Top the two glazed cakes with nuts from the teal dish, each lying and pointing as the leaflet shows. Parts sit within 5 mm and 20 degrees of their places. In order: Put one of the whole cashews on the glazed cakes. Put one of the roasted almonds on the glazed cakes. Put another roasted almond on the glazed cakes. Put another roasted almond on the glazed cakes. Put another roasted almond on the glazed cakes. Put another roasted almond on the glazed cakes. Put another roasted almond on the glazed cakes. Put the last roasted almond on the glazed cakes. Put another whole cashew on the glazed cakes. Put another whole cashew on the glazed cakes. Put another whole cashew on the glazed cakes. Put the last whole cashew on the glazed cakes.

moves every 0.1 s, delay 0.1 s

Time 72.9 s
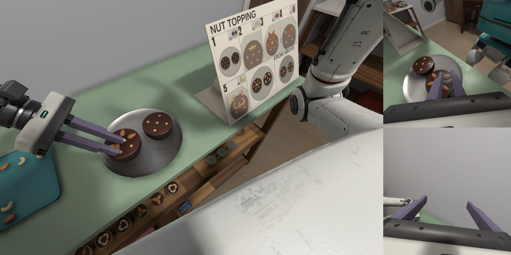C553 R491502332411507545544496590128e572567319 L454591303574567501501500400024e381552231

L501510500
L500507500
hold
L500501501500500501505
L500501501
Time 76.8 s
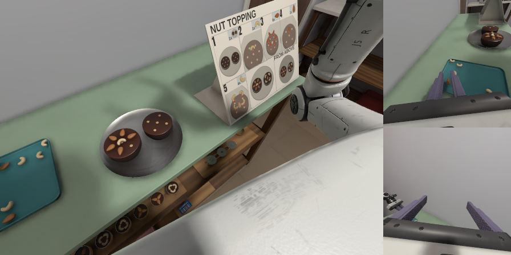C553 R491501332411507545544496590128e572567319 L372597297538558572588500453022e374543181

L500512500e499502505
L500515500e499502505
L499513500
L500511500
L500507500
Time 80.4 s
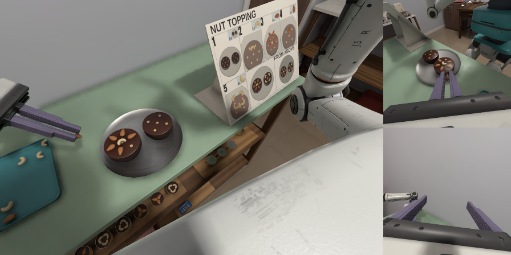C553 R491502332411507545545496589128e573567319 L429585308580560498497500400013e382548235

L533503506500516500500
L525504505501510500500
L517505504501506500500
L510505502
L506504501
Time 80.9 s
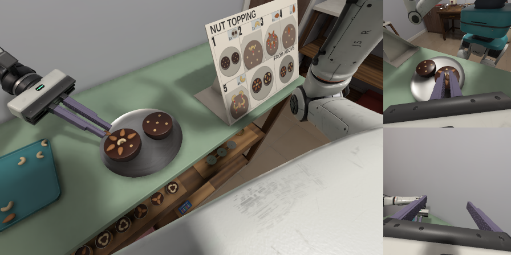C553 R491502332411507545545496589128e573567319 L446587311576560475469500405013e396548253

L503503501
hold
L500501500
hold
hold
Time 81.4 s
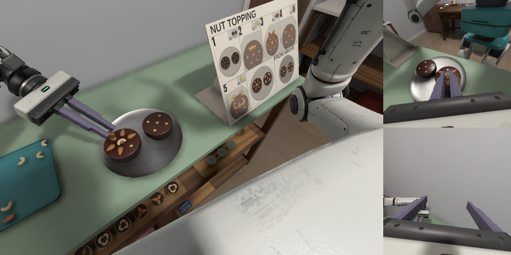C553 R491502332411507545544496590128e573567319 L447588312576560476469500405013e396548253

hold
hold
L505501498
L510502496
L514502496
L516502495
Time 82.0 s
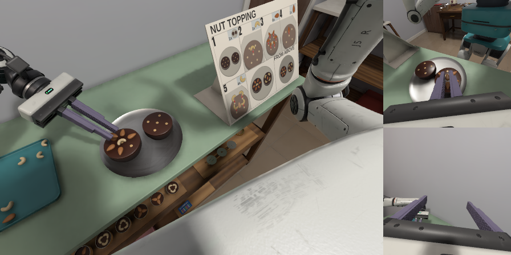C553 R491502332411507545544496590128e573567319 L450589311576560476470500405013e396549252

L517503495
L516504495
L513504495
L510505496
L506508498
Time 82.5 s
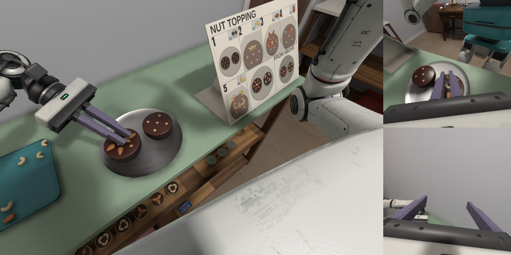C553 R491502332411507545544496590128e573567319 L459590308576560476470500405013e395552250

L503511499
L501510500
L500507500
L500504500
L500502500500501500504
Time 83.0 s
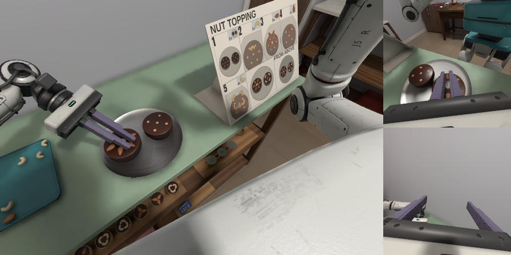C553 R491502332411507545544496590128e573567319 L460595308576560476470500405013e395554250

hold
hold
hold
hold
hold
L499491500500499500500
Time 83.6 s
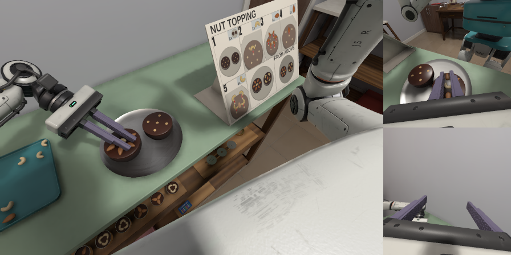C553 R491502332411507545544496590128e573567319 L460595307576560475469500405017e396554250

L497482499500497501500
L489479493501489503500e475489476
L481481487501479505518e461488454
L476487484500473507500
L475493483500470508500
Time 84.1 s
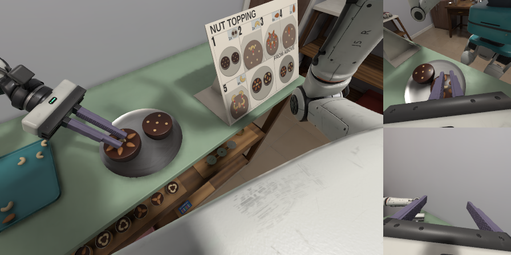C553 R491502332411507544544497590128e573567319 L455587305576564489486500401017e385550239

L475496483499469508500
L475498483498470507500
L475499484497470507500
L474500484496470507500
L473501483495470506500
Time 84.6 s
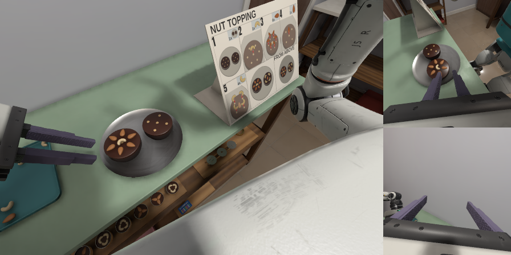C553 R491502332411507544544496590128e573567319 L441585295559575529544501410035e372542207

L473501483494469506500
L473501483493469505500
L472502483493469504500
L471503483493469503500
L471503483493469503500
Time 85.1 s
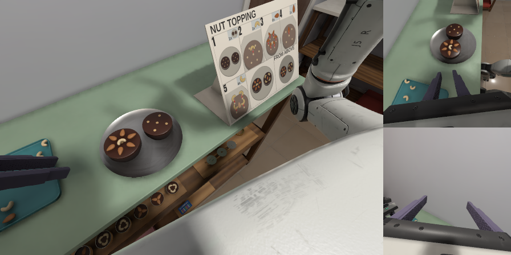C553 R491502332411507544544497590128e573567319 L426586286526584547587500451035e372536189

L472504483492469502500
L472505482492468501500
L471506482492468500500
L471506482493469500500
L472508482493470499500e500498501
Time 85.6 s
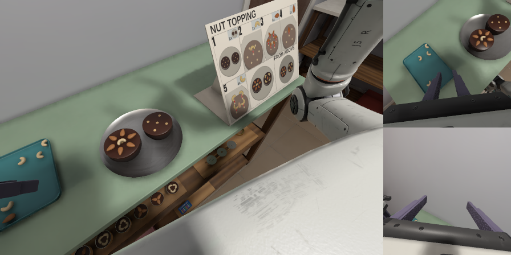C553 R491502332411507545544496590128e573567319 L410588276497591541600500509035e372535185

L474510482493471498500e500497501
L478511485494475498500
L483512488495480498500
L488513490497486498500
L491513493498491499500
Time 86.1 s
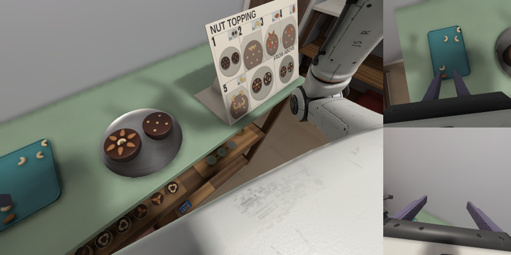C553 R491502332411507545544496590128e573567319 L398593268484595526584500554035e372534185

L495511496
L498508499500499500500
L499504500500499500500
L500501500
hold
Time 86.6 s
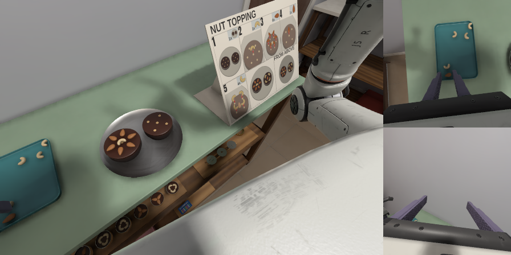C553 R491502332411507545544496590128e573567319 L394599265482596521577500564035e373535184

hold
L500500500
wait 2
L500502500500497500500
L500505500500493500500
L500507500500492500500
L500508500500493500500
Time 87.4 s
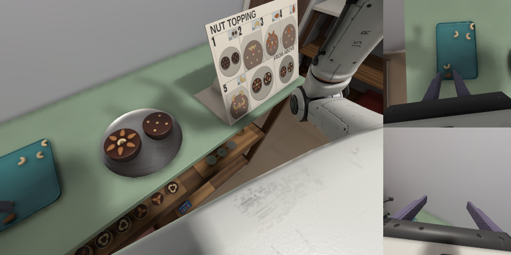C553 R491502332411507545544496590128e573567319 L394599265482596521575500566035e373536185

L500511500500496500500
L500514500
L500511500
L500506500
hold
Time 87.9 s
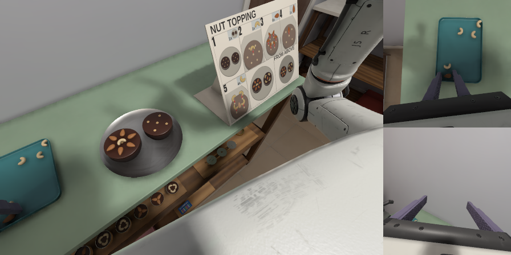C553 R491502332411507545544496590128e573567319 L394606265480596519569500572035e372538186

hold
L500500500500500500497
L500500500500500500496
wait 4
L500500500500500500497
hold
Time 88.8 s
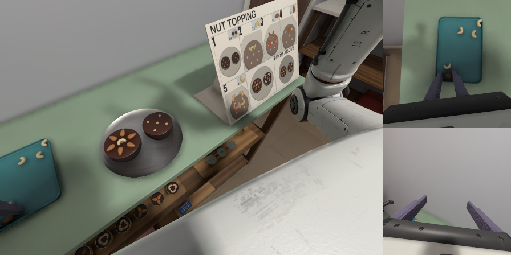C553 R491502332411507545544496590128e573567319 L394606265480596519569500572031e372538186

L500500500500500500497
hold
L500500500500500500497
hold
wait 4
L500492500
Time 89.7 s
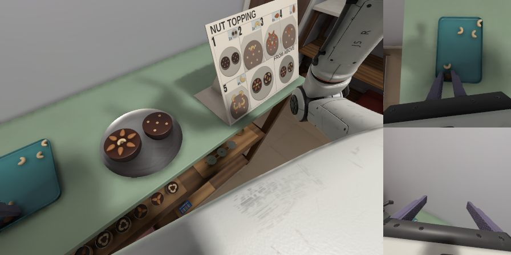C553 R491502332411507545544496590128e573567319 L394606265480596519569500572025e372538186

L501482501500501500500
L508474508500506500500
L518470515500513500500
L528473523500520500500
L535480529500524500500e498497538
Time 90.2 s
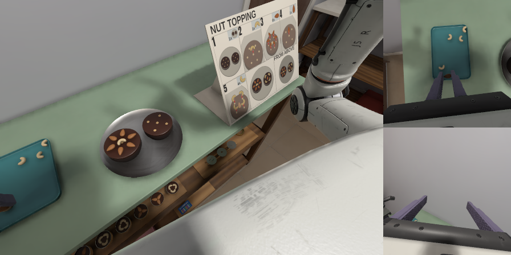C553 R491502332411507545544496590128e573567319 L398596269482596521576500565025e372536190

L538486532500526500500e500496542
L539490532500527500500
L540493532500527500500
L541495532501526500500
L541497532501526499500
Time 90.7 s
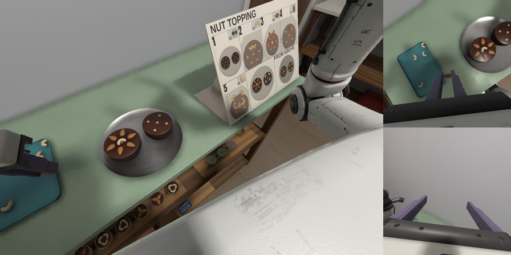C553 R491501332411507545545496589128e573567319 L419588286494596527598501520025e373535214

L541497532501526499500
L541498532501526499500
L541499531502526499500e518500536
L541499530502526499500e519499534
L540499530502526499500
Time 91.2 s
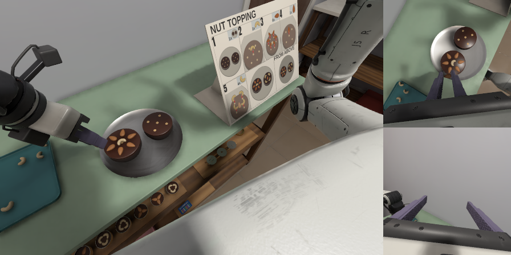C553 R491502332411507545545496589128e573567319 L445586305510596527594500465025e381536236

L538501529502525499500
L536501528502523499500
L530503523501519499500
L524504518501514499500
L517504514501508500500
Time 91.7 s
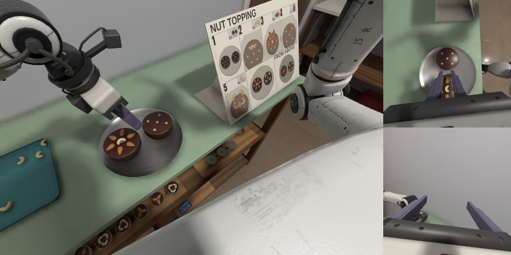C553 R491501332411507545545497589128e572566319 L464587320522595521571499429025e394536254

L512504510501504500500
L507504506
L504504503
hold
L501501501
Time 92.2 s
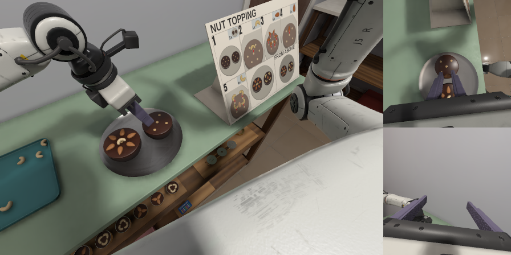C553 R491501332411507545544496589128e572566319 L469589324524595521566500425025e400537258

hold
hold
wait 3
L503501503
L507503506
L510504508
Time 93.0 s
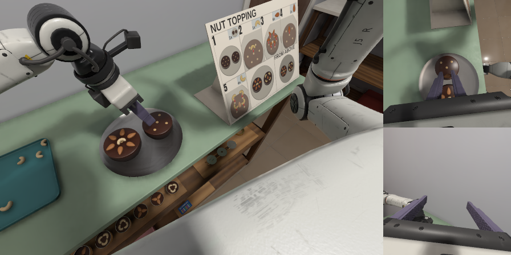C553 R491501332411507545544496590128e572566319 L470589325524595521567500425025e401538259

L510505509
L509505508
L507506507
L504509504501500500500
L502511502
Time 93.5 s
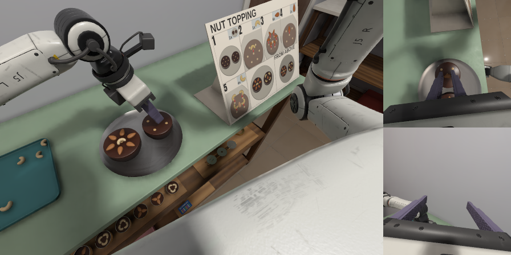C553 R491501332411507545544496590128e572566319 L475592329524595521567500425025e406538263

L501509501
L500506500
L500504500
L500502500500500500505
hold
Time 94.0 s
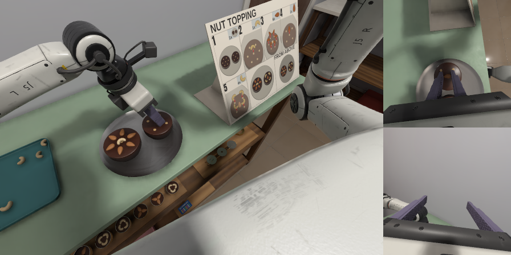C553 R491501332411507545544496590128e572566319 L475596330524595521567500425025e406541263

hold
L500501500
hold
hold
L499491500
L496483499
